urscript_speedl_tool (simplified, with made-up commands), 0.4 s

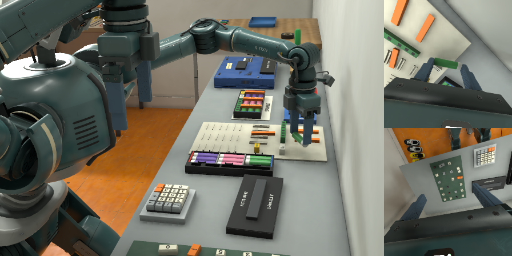R -101 250 680, 0 100 0, 22 0 98, 110. L 264 510 1130, 1 100 1, 25 0 -97, 64. Base. Camera 577, -2 39 92, 100 4 0

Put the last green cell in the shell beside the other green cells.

right: speedl(in_tool([0.000, 0.000, 0.000, 0.00, 0.00, 0.00]), a=5)
right: rq_move(0)
left: speedl(in_tool([-0.116, 0.044, 0.000, -0.01, 0.02, 1.77]), a=5)
left: rq_move(130)
set_base([0.000, 0.000, 0.000])
